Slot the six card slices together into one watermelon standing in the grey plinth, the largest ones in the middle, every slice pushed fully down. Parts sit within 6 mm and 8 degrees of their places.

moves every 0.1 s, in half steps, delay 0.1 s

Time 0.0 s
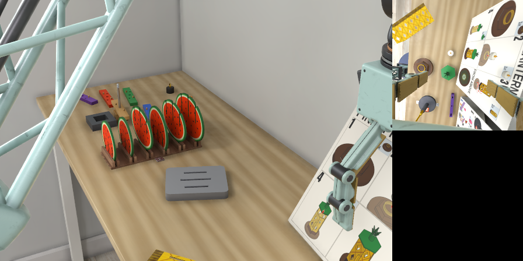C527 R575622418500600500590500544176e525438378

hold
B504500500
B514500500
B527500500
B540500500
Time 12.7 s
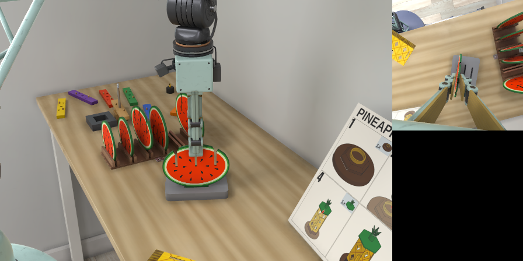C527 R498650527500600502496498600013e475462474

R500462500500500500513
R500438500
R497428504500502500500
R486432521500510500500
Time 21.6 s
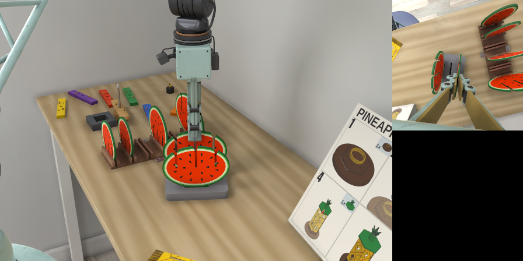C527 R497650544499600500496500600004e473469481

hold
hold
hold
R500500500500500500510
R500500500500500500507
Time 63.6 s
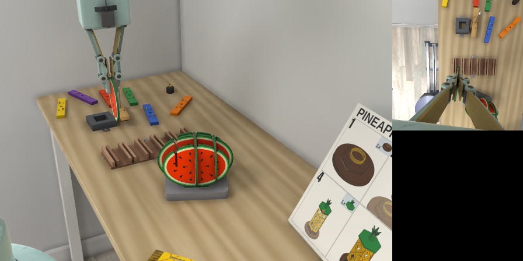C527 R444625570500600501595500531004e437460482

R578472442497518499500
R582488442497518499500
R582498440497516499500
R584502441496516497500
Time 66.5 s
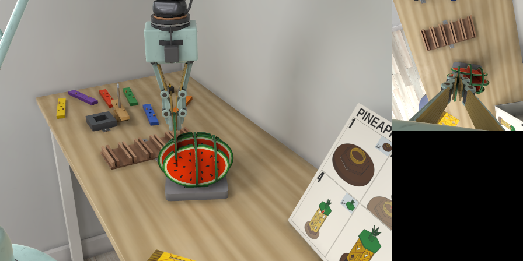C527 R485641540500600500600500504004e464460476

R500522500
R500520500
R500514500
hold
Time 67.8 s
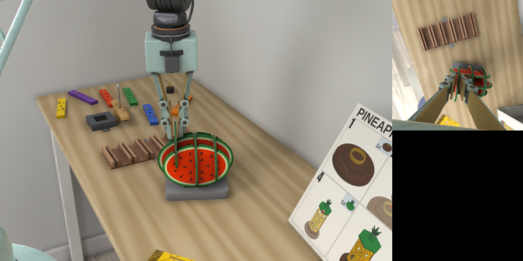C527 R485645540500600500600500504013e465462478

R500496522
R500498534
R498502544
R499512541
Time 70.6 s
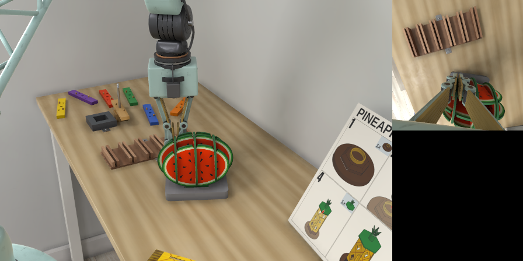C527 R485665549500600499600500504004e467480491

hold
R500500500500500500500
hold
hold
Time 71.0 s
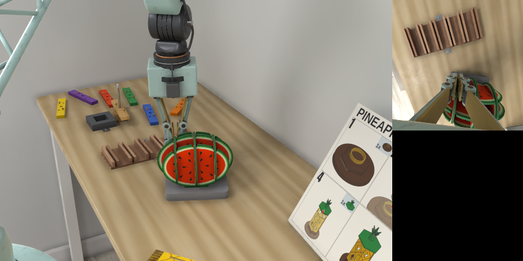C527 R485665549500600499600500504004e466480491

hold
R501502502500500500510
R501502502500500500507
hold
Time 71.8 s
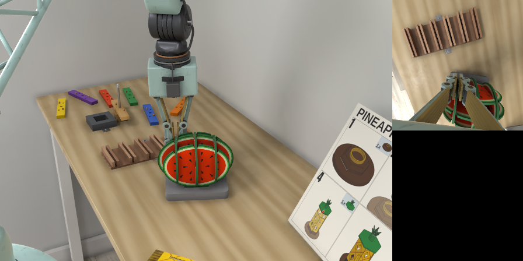C527 R485664550500600499600500504004e466480491

R501434497
R500414500498500501540
R500402500497500499540
R501400502497500499540
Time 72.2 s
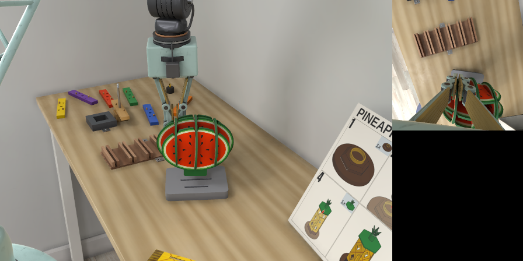C527 R485649549500600501600500504005e465470484

R498402501498500501540
R500410500498500501540
R500428500498500501540
R498450501498500501540
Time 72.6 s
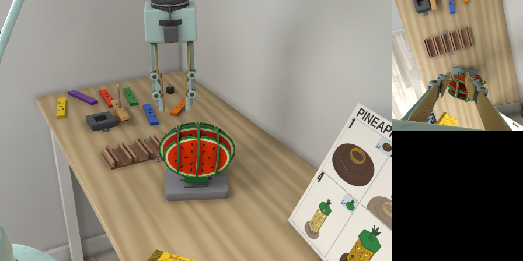C527 R485628549500600501600500504059e462457474

R501474502498500501540
R501488502498500501540
R501496502498500501540
R500498500500500500540
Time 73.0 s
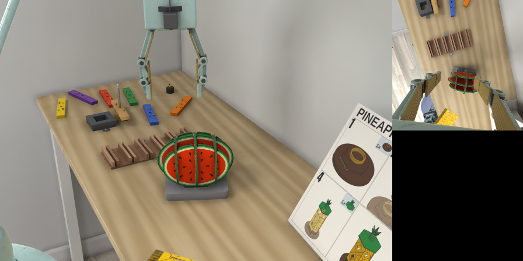C527 R485622549500600500600500504124e461453471

R500498500500500500540
R500498500500500500538
hold
hold
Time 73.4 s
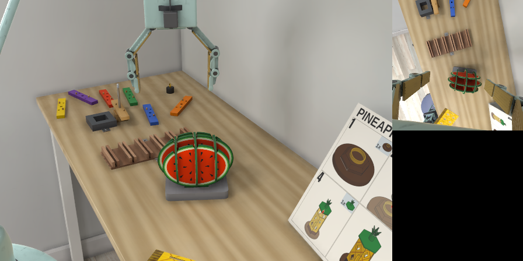C527 R485622549500600500600500504176e461453470

hold
hold
hold
hold
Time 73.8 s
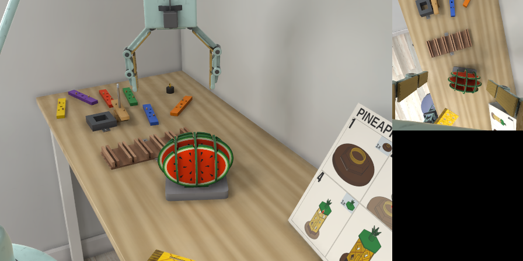C527 R485622549500600500600500504176e461453471

hold
hold
hold
hold
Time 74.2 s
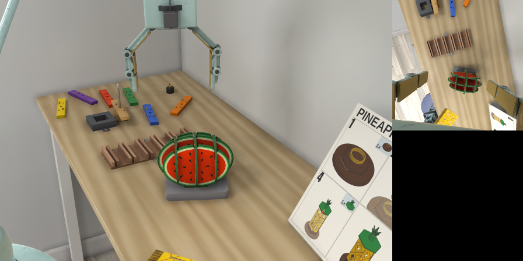C527 R485622549500600500600500504176e461453471

done
